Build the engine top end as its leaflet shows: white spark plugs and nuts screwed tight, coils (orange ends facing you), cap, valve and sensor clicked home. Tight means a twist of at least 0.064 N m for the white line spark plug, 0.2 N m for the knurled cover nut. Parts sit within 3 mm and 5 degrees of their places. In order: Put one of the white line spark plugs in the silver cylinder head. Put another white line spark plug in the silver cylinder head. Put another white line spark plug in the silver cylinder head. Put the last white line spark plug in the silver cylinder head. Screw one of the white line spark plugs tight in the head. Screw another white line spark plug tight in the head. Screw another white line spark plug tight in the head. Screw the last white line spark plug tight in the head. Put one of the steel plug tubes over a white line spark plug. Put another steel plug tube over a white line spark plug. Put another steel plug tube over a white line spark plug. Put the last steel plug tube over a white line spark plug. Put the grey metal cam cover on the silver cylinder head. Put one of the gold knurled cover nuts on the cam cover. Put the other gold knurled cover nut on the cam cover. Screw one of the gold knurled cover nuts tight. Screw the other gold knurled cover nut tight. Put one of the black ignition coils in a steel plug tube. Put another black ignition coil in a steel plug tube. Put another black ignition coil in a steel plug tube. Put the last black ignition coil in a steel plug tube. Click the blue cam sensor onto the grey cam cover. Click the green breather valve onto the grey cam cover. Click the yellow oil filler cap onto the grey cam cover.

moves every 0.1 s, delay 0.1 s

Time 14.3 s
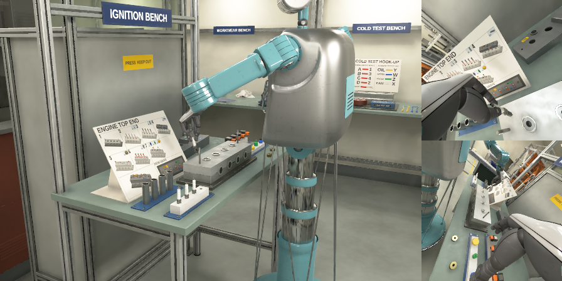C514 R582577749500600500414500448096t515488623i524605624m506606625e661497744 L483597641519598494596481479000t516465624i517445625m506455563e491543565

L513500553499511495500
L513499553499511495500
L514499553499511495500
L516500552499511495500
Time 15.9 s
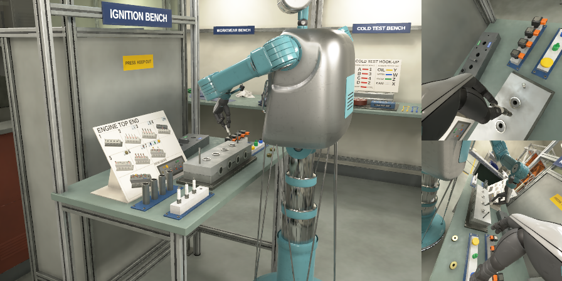C514 R583577749500600500414500448096t515488623i524605624m506606625e662497744 L519597695531591471566458438000t516465624i517445625m506455563e503542621

L505512517500500501500e509493517
L505515518e512496516
L504515513
L502511506501500500500
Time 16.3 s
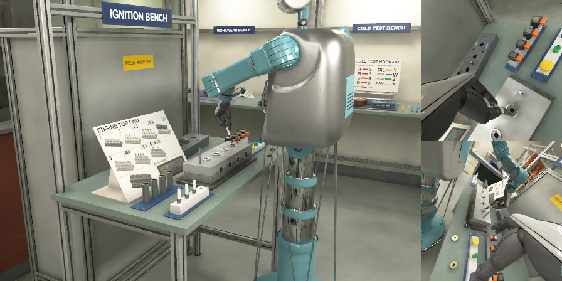C514 R583577749500600500414500448096t515488623i524605624m506606625e662497744 L521602701530591471566458438000t516465624i517445625m506455563e506541627

L500506502
L498503502
L497501503501500501500
L501499499505500505500
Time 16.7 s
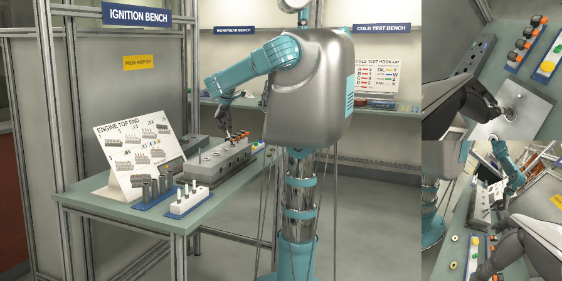C514 R583577749500600500414500448096t515488623i524605624m506606625e662497744 L520605702530591472566459437000t516465624i517445625m506455563e508542628

L506498494509500510500
L509499490511500512500e492511482
L510499490512500513500
L511499490512500513500
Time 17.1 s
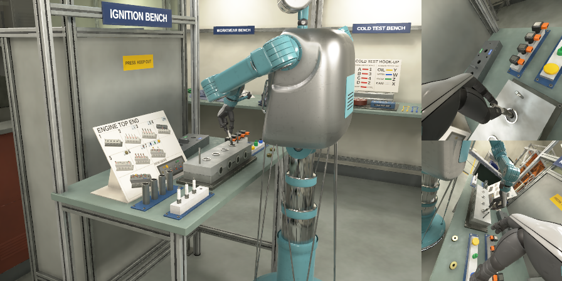C514 R583577749500600500414500448096t515488623i524605624m506606625e662497744 L522604700517597484571477433000t516465624i517445625m506455563e505544623

L511499491511500512500
L507500494507500507500
hold
hold
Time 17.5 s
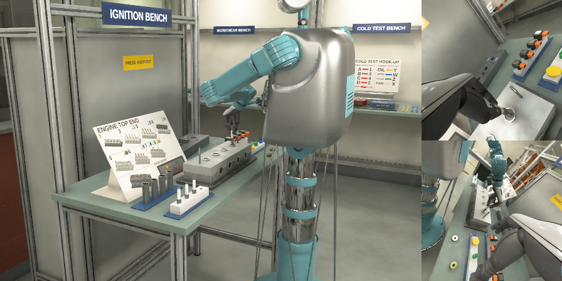C514 R583577749500600500414500448096t515488623i524605624m506606625e661497744 L526604697503600498572496431000t516465624i517445625m506455563e504548618

hold
L501504499500500501500
L502508498501500502500
L502511498502500502500
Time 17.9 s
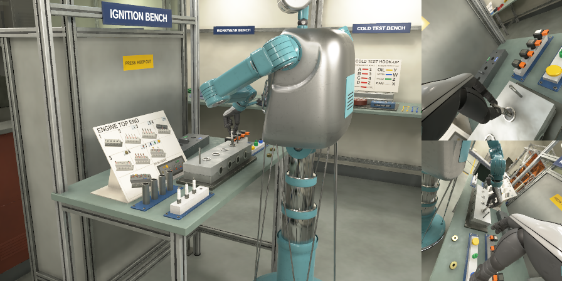C514 R583577749500600500414500448096t515488623i524605624m506606625e661497744 L526605697502600498573497431000t516465624i517445625m506455563e504548618

L501510498
L501506499501500501500
hold
hold
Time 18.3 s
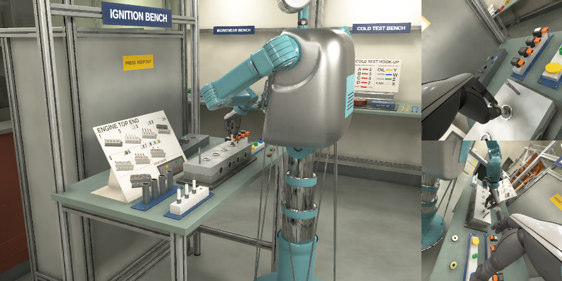C514 R583577749500600500414500448096t515488623i524605624m506606625e661497744 L526609697500600500573500431000t516465624i517445625m506455563e505550617

hold
L499488500t501495499i501504499
L498476498t500499500i500500501e491488501
L492472490500498500500t500501500i500499500e486486494
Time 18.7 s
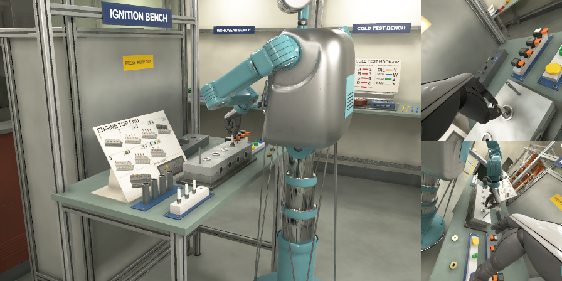C514 R583577749500600500414500448096t515488623i524605624m506606625e661497744 L526606697500600500573500431001t516466624i517445626m506455563e505550617

L484478479500494500500t500502500i499497500e484490485
L475488468500491500500t500508500i499491499m500500502e482495473
L468495460500489500500i499490500m500501507e481498464
L465499455499488500500t500504500m500501505e482498458
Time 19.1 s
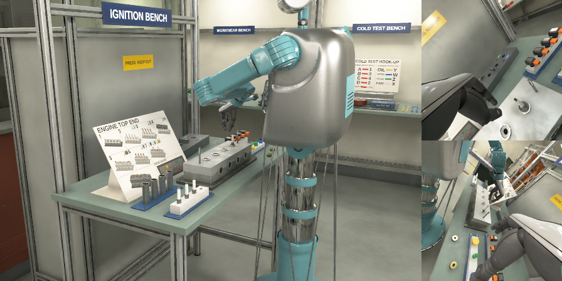C514 R583577749500600500414500448096t515488623i524605624m506606625e662497744 L518598686500600501579501438006t516469624i516441625m506455564e498546611

L466500454499488499500m500501507e485497457
L469500453499488499500i499498500m500500505e487497455
L472500451499488500500t499500500m500500505e490496455
L475500449500487501500e494495454
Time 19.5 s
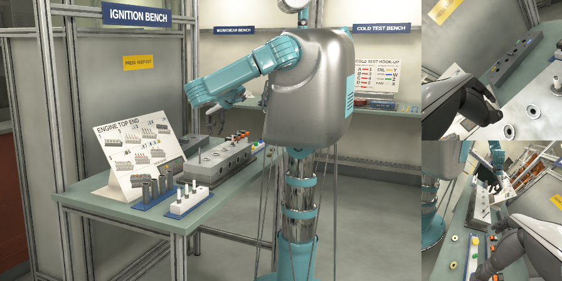C514 R583577749500600500414500448096t515488623i524605624m506606625e662497744 L504598666501600500589500453011t516472624i515434626m506457572e491545592

L477500448500487500500m500500502e497494452
R500500500 L480501447499488500500e500493451
L483501446499488500500e504492451
L485502446499488500500e507491451
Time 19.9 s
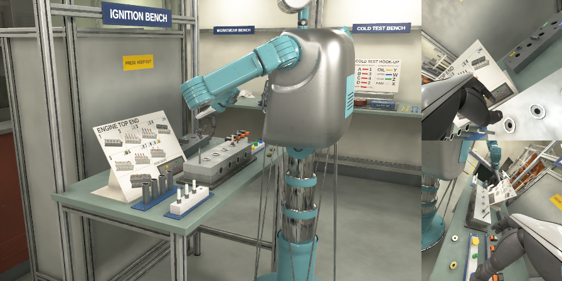C514 R583577749500600500414500448096t515488623i524605624m506606625e662497744 L494598644500600501596500471012t515472624i515434626m506457574e490542571

L487504445499488500500e510489452
L490505445500488500500e514488452
L492506444500487500500e518486453
L494507444499487500500e520484455
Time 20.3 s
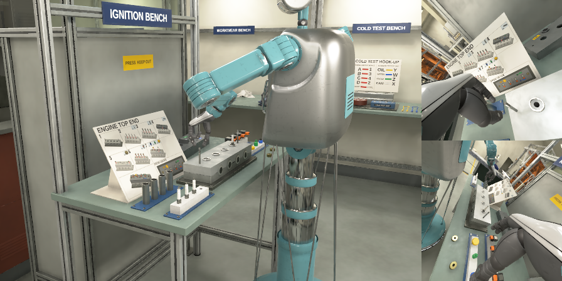C514 R583577749500600500414500448096t515488623i524605624m506606625e662497744 L489599620500600501599500488012t515472624i515434626m506457574e494537550

L495508444499488500500e523482458
L496508444500488500500e525479460
L496509444500488500500
L496511447500488500500
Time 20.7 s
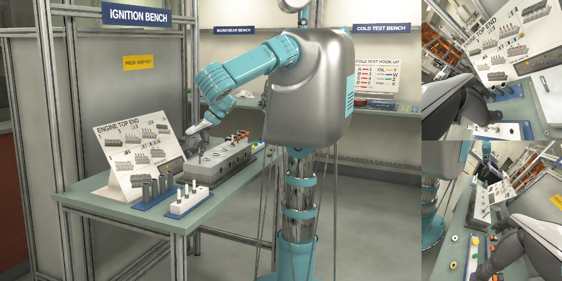C514 R583577749500600500414500448096t515488623i524605624m506606625e661497744 L487602596500600500600500507012t515472624i515434626m506457574e504529531

L496514452499489500500
L498519468500493500500
L499522484500497500500
L500515494
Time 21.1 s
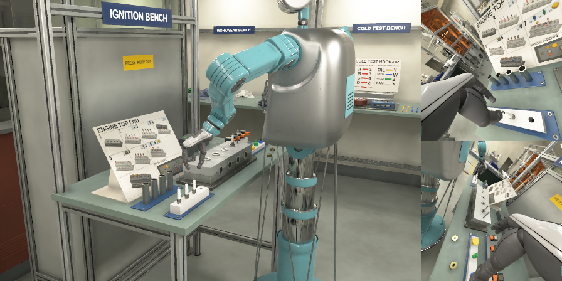C514 R583577749500600500414500448096t515488623i524605624m506606625e661497744 L485609579500600501598500520012t515472624i515434626m506457574e512523521

L500505499
hold
hold
L500510501
L500521501
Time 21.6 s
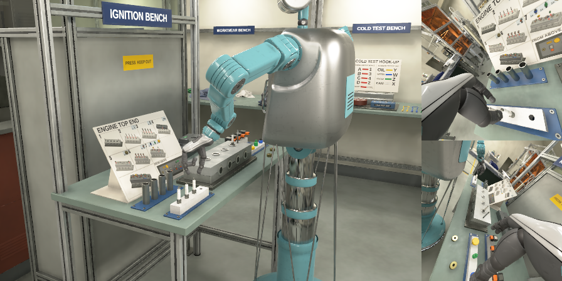C514 R583577749500600500414500448096t515488623i524605624m506606625e661497744 L485612578500600500598500520012t515472624i515434626m506457574e512524522

L500524500
L500520500
L500512500
hold
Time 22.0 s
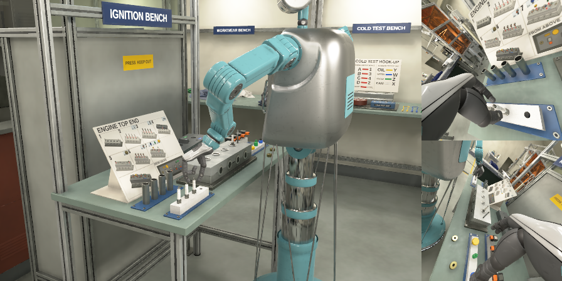C514 R583577749500600500414500448096t515488623i524605624m506606625e661497744 L485621578500600500598500520012t515472624i515434626m506457574e510529525

hold
hold
Lt500496500i500506500
hold
Lt500496500i500506500
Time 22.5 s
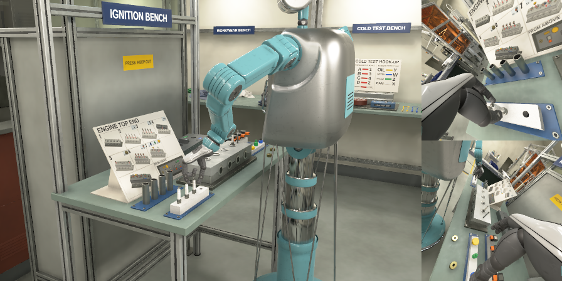C514 R583577749500600500414500448096t515488623i524605624m506606625e661497744 L485622578500600500598500520009t515470624i515436626m506457574e510530525

Lt500496500i501506500
Li501506500
Lt500496500i501506500
Lt500501500i500505500
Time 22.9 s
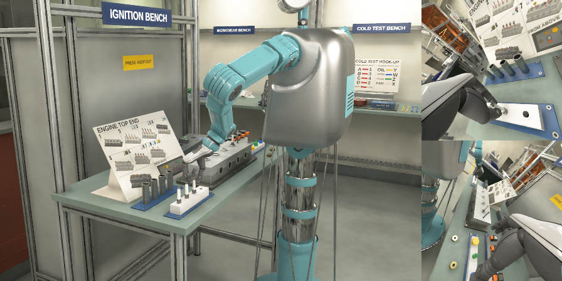C514 R583577749500600500414500448096t515488623i524605624m506606625e661497744 L485622578500600500598500520002t515467624i516443626m506457574e510530525

Lt501497499i501505498
Lt501493497i501508496m500500497
Lt501488496i502509495
L500499500m500500497
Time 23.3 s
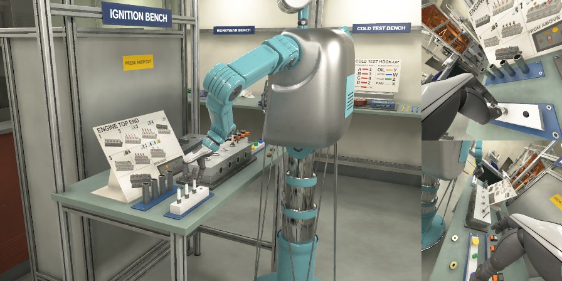C514 R583577749500600500414500448096t515488623i524605624m506606625e661497744 L485622578500600500598500520000t516466624i516445625m506457573e510530525

L500498500m500500497
L500493500t500491498m500500497
L500485500i501510497m500500497
L499479500
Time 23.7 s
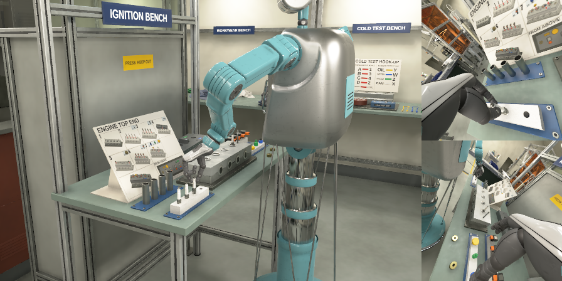C514 R583577749500600500414500448096t515488623i524605624m506606625e661497744 L485620578500600500598500520000t515465624i517445625m506456569e510529524

L499477502m500500497
L498477508500501499500
L496479518500503498500
L491482531500506496500m500500497
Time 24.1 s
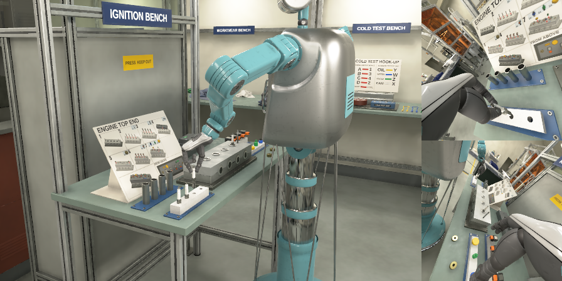C514 R583577749500600500414500448096t515488623i524605624m506606625e661497744 L485610581501600500598499519000t515465624i516445625m507456566e511524522

L487485543500509495500e478508522
L486487552500510494500
L485487554500510494500m500499499
L486488554500510493500
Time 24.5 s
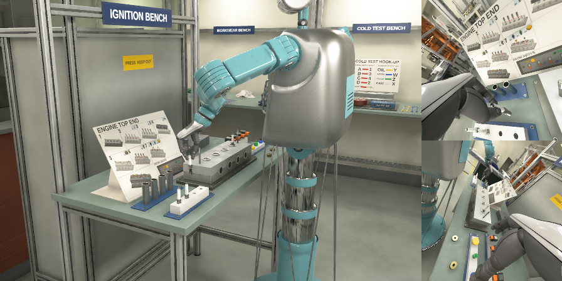C514 R583577749500600500414500448096t515488623i524605624m506606625e662497744 L480604600509600500599491506000t515465624i516445625m507456564e503527530

L486488554501510494500
L489489555501510494500
L493491556500510494500
L499493556500510494500e482504548
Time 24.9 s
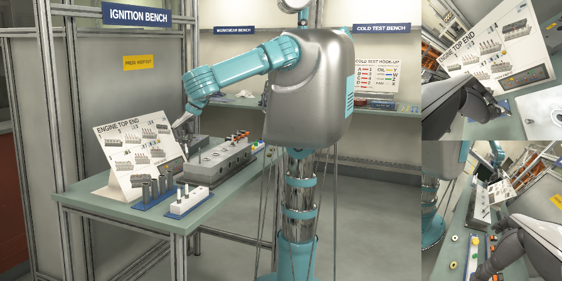C514 R583577749500600500414500448096t515488623i524605624m506606625e662497744 L475599623518598498598482491000t515465624i516445625m507455563e493532547

L504496556500510494500e485502550
L511498555499510494500
L518500553499510494500
L525500549499510494500
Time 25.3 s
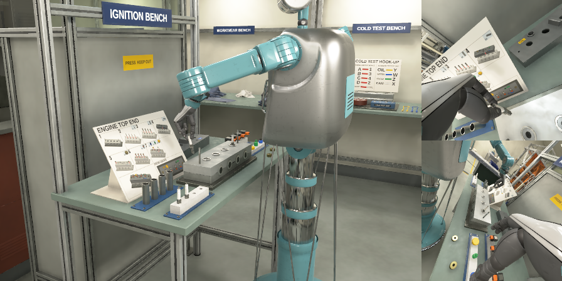C514 R583577749500600500414500448096t515488623i524605624m506606625e661497744 L479597647527596493593472477000t515465624i516445625m507455563e487533569

L533500545499510494500
L539500540498510494500e503503542
L544500535498510494500e505502540
L542500531498510495500
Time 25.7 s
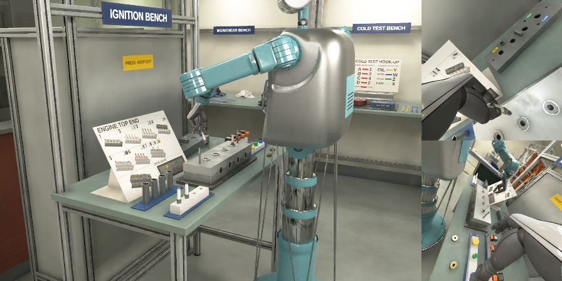C514 R583577749500600500414500448096t515488623i524605624m506606625e661497744 L494597665534593485586463465000t515465624i516445625m507455563e487536588

L537500526498508496500
L526500517499505497500
L512500508500502498500
hold
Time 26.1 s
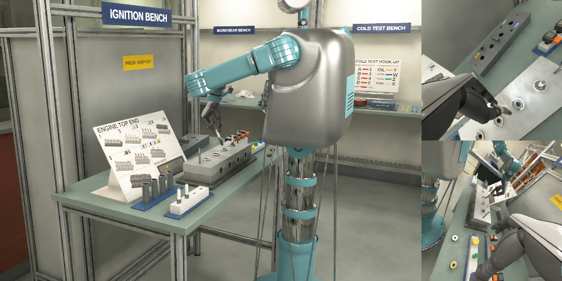C514 R583577749500600500414500448096t515488623i524605624m506606625e662497744 L508597674537591480580458457000t515465624i516445625m507455563e490538602

hold
hold
L503505509500500499500
L505511518499501499500
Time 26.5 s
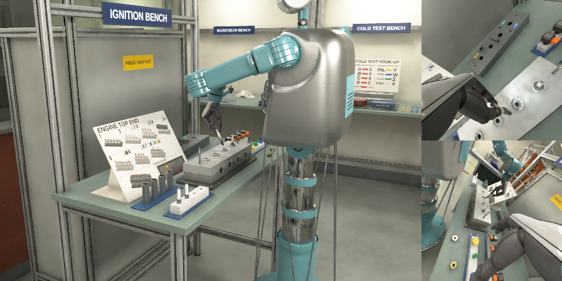C514 R583577749500600500414500448096t515488623i524605624m506606625e662497744 L508598675537591480580458457000t515465624i516445625m507455563e491538602

L505515518499501499500
L503515512
L502511506
L500506502
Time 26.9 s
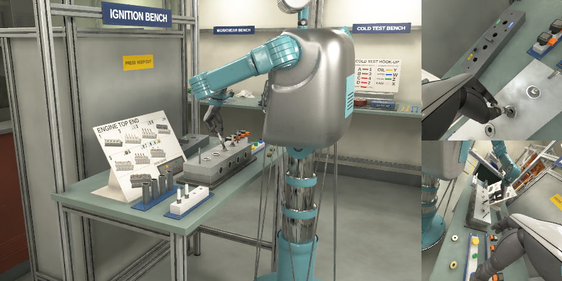C514 R583577749500600500414500448096t515488623i524605624m506606625e662497744 L510604681539590478579456457000t515465624i516445625m507455563e494541609

L497502502
L496501502
L501499499503500506500
L507498496506500512500
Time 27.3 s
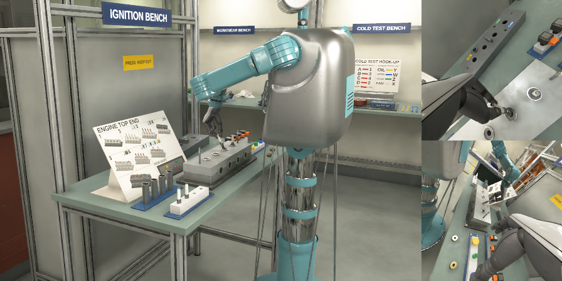C514 R583577749500600500414500448096t515488623i524605624m506606625e662497744 L509605682538590479579457457000t515465624i516445625m507455563e495541609

L512498493508500515500e497500493
L513499493508500515500e498501495
L513500493508500515500e501504497
L512500494508500514500e503505500
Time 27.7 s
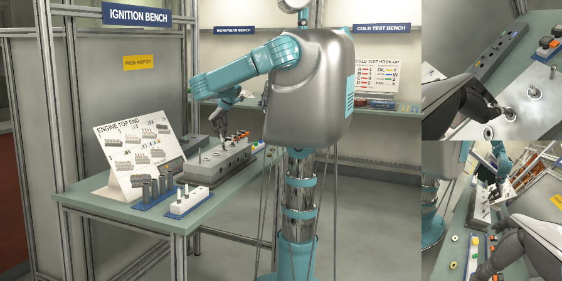C514 R583577749500600500414500448096t515488623i524605624m506606625e662497744 L513604679517598490586480453000t515465624i516445625m507455563e494542607

L508499496505500509500
hold
hold
hold
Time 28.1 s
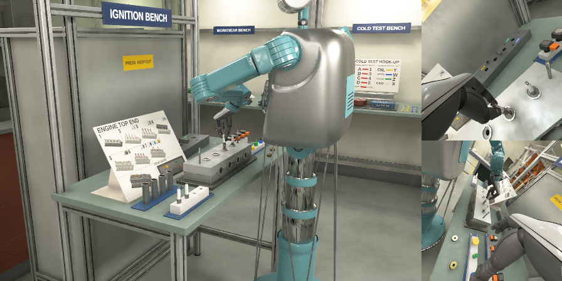C514 R583577749500600500414500448096t515488623i524605624m506606625e661497744 L515604678506600496587493452000t515465624i516445625m507455563e495543607

L501505500501500502500
L502509499502500504500
L503511498503500504500
L503509498503500503500
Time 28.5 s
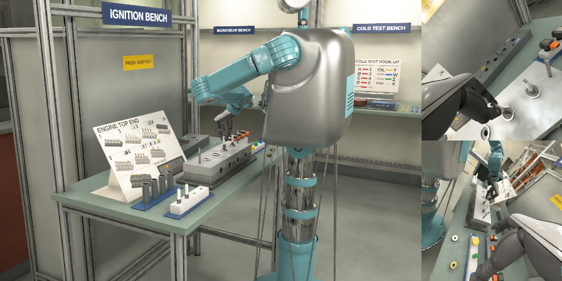C514 R583577749500600500414500448096t515488623i524605624m506606625e661497744 L515607678503600498588497452000t515465624i516445625m507455563e496544607

L502506499501500502500
L500502500500500501500
L499501500
hold
L499499500t500492498i501506498
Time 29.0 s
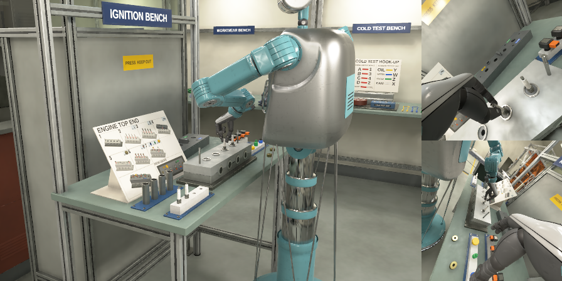C514 R583577749500600500414500448096t515488623i524605624m506606625e662497744 L516609678500600500588500452000t515466624i516446625m507455563e497546607

L499489499t500497499i500502499
L498478498t500501500i500499500
L490474493500498500500t500501500i500499500
L479479485500496500500t500502500i499497500e487485484
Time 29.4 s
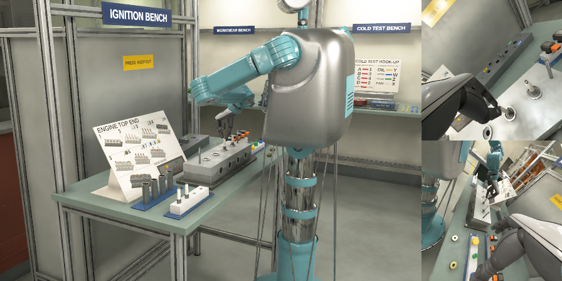C514 R583577749500600500414500448096t515488623i524605624m506606625e661497744 L515603677500600500588500452000t515466624i516446625m507455563e495545606

L467491476500493500500t500507500i499491500m500500502e485487472
L459499470500492500500i499490500m500501507e486490463
L456503466500491500500t500504500m500500505e488492459
L456503464500491500500m500500503e491492459
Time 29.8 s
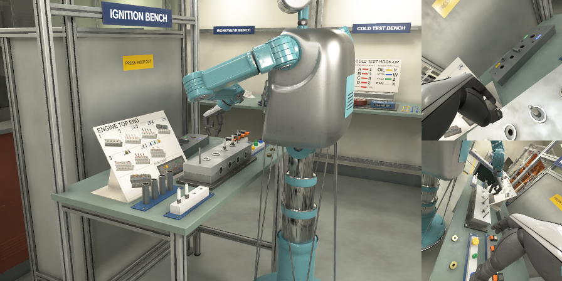C514 R583577749500600500414500448096t515488623i524605624m506606625e661497744 L500599666500600500592500461011t515472624i515437625m507456567e490539595

L460503462500491500500m500501504e494492458
L464504459500491500500e497492457
L468504454500491500500m500501504e501493456
L473504451500491500500e504492454
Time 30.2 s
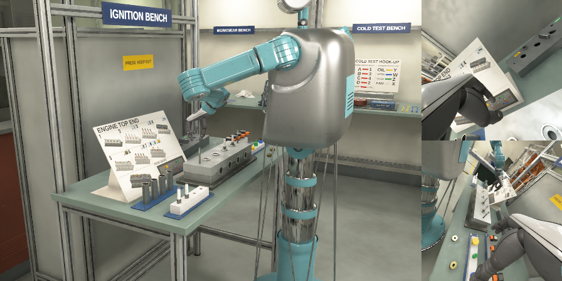C514 R583577749500600500414500448096t515488623i524605624m506606625e662497744 L483601650500600500597500474012t515472624i515434625m507457572e487536577

L479503448500491500500m499499502e507491454
L484503446499491500500e510490454
L489503445499491500500e513490455
L493503445500491500500e517490456
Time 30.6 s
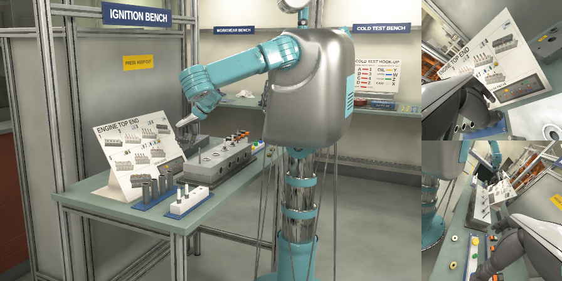C514 R583577749500600500414500448096t515488623i524605624m506606625e662497744 L475602627500600500599500487012t515472624i515434625m506456574e489532557

L498504445500491500500e520489456
L502504444500491500500
L506503444499491500500
L508502444499491500500
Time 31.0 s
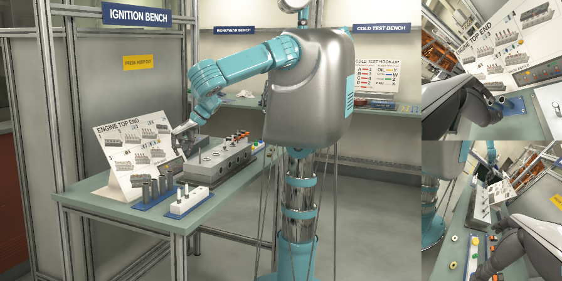C514 R583577749500600500414500448096t515488623i524605624m506606625e662497744 L474604603500600501600500501012t515472624i515434625m506456574e498527537

L508502445500492500500
L508503445500492500500
L508506447500491500500
L508509452500491500500
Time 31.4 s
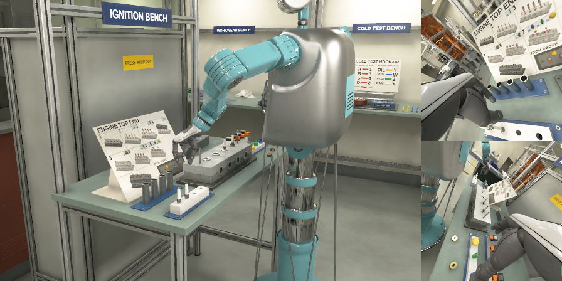C514 R583577749500600500414500448096t515488623i524605624m506606625e661497744 L478605579500600500599500513012t515472624i515434625m506456574e511520522

L505516467
L502521484499498500500
L500515495
hold
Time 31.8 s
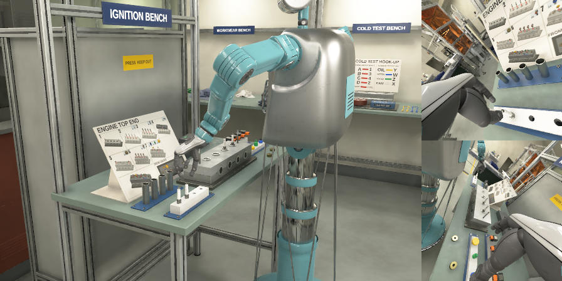C514 R583577749500600500414500448096t515488623i524605624m506606625e662497744 L479612567500600500598500520012t515472624i515434625m506456574e517517517

hold
hold
L500511500
L500521500
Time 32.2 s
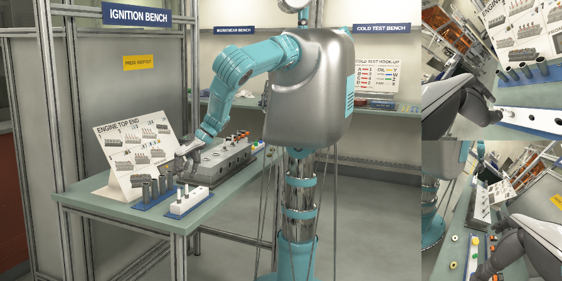C514 R583577749500600500414500448096t515488623i524605624m506606625e661497744 L479612567500600500598500520012t515472624i515434625m506456574e516517517

L500523500
L500520501
L501512501
hold
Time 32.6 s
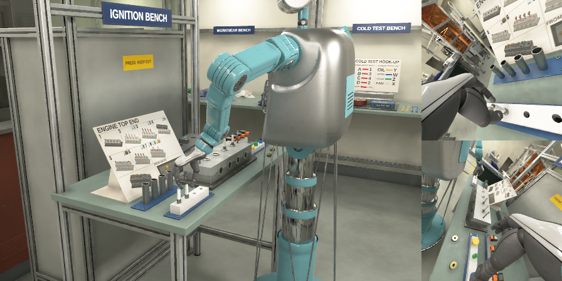C514 R583577749500600500414500448096t515488623i524605624m506606625e661497744 L479622567500600500598500520012t515472624i515434625m506456574e513522521

L500500499
hold
Lt500498500i500502500
Lt500495500i500505500
hold
Lt500496500i500505500
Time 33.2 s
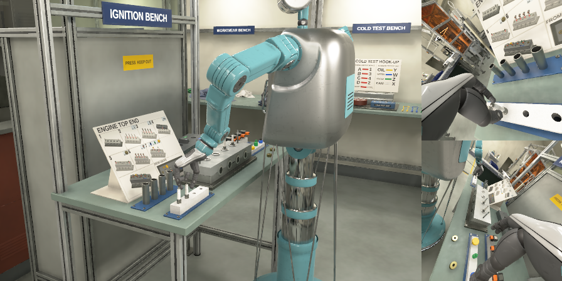C514 R583577749500600500414500448096t515488623i524605624m506606625e661497744 L479622567500600500598500520010t515471624i515436625m506456574e513523521

Lt500496500i501505500
Lt500496500i501505500
Lt500496500i501505500
Lt500501500i500502500
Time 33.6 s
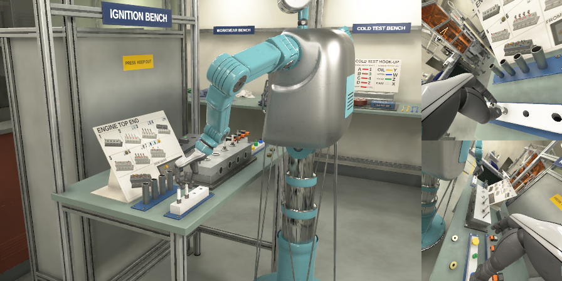C514 R583577749500600500414500448096t515488623i524605624m506606625e661497744 L479622567500600500598500520002t515466624i516442626m506456574e513523521

Lt500497499i500504499m500500499
Lt501492497i501507497m500500497
Lt501489496i501510496
L500499500m501500497
